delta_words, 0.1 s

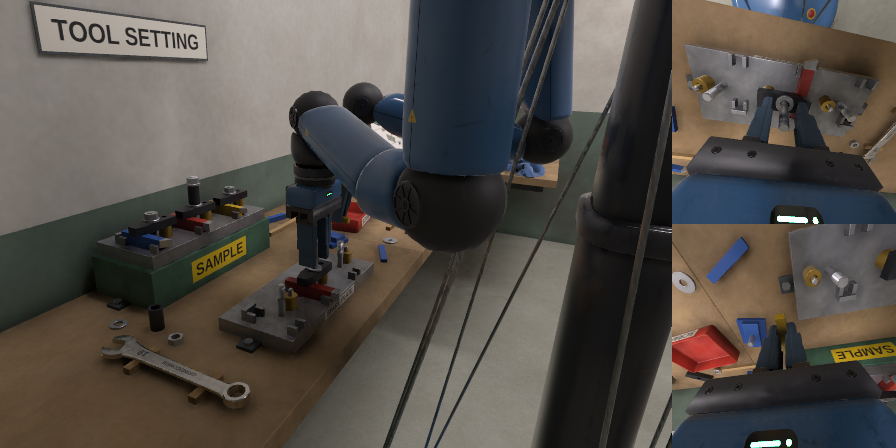R 10 275 849, -18 98 10, -45 0 -89, 11. L -29 290 672, 0 100 0, -46 0 -89, 33. Base. Camera 375, 1 33 94, 100 -3 0

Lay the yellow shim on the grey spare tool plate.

R right 0 close 5 L left 1 up 38 tipaway 1 cw 4 tipleft 1 B500500500
